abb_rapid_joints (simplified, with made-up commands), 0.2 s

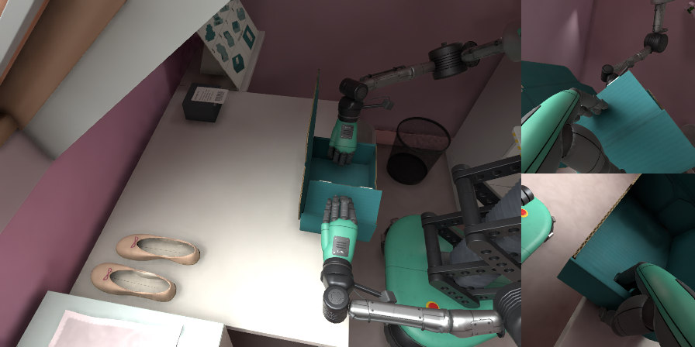R joints 44 32 -46 89 64 -80 -54, 479 -125 721, 0 -25 -97, 0 97 -25, 6, tips 16 44 122, 21 65 125, 4 66 124, -12 65 121, -28 64 109. L joints 33 34 -18 66 123 -89 -97, 487 176 806, 0 -75 -66, 1 66 -75, 96, tips 15 12 123, 21 -104 125, 4 -104 125, -13 -107 122, -27 -101 104. Torso joints 218. Base. Camera 595 624 1539, 13 -61 -78, -98 -18 -2
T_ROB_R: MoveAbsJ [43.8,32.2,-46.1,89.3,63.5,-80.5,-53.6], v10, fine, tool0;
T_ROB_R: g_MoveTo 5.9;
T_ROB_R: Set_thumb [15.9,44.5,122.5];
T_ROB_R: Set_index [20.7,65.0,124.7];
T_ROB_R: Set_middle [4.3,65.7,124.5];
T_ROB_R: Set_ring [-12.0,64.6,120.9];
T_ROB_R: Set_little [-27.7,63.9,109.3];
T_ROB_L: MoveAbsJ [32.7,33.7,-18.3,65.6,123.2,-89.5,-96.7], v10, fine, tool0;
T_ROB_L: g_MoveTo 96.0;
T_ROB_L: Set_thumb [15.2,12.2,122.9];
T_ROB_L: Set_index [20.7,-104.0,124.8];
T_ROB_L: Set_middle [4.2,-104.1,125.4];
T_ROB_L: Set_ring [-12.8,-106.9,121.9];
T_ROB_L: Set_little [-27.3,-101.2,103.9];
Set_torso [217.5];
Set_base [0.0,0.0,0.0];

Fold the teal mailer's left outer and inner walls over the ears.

T_ROB_R: MoveAbsJ [43.9,32.0,-46.8,89.2,62.4,-80.5,-53.1], v20, fine, tool0;
T_ROB_R: g_MoveTo 0.0;
T_ROB_R: Set_thumb [17.3,57.7,116.6];
T_ROB_R: Set_index [20.6,58.0,122.8];
T_ROB_R: Set_middle [4.4,62.0,123.0];
T_ROB_R: Set_ring [-12.6,62.3,120.6];
T_ROB_R: Set_little [-27.5,63.5,109.2];
T_ROB_L: MoveAbsJ [32.0,31.8,-19.4,67.1,121.2,-86.7,-96.7], v150, fine, tool0;
T_ROB_L: Set_thumb [15.0,12.4,122.9];
T_ROB_L: Set_index [21.5,-106.3,124.0];
T_ROB_L: Set_middle [3.3,-107.3,124.5];
T_ROB_L: Set_ring [-12.9,-106.8,122.0];
T_ROB_L: Set_little [-28.1,-104.3,101.7];
Set_base [0.0,0.1,0.0];
